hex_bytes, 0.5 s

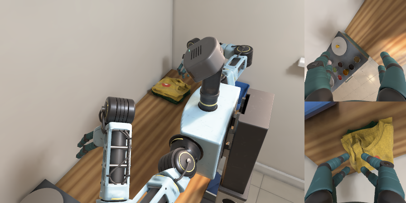R 175 844 1306, -21 97 8, -79 -12 -61, 26, tips 18 -21 131, 19 21 131, -19 21 131, -19 -21 131. L -184 586 477, -39 91 16, 92 37 16, 112, tips 19 66 131, 19 -66 131, -19 -66 131, -19 67 131. Base. Camera 987, -3 63 77, 100 4 0

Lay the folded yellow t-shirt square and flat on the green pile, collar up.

8297DF80275D68EAB9C40800800800800800800800800800800800800800800800800800800000800800800800800800800800800800800800800800800
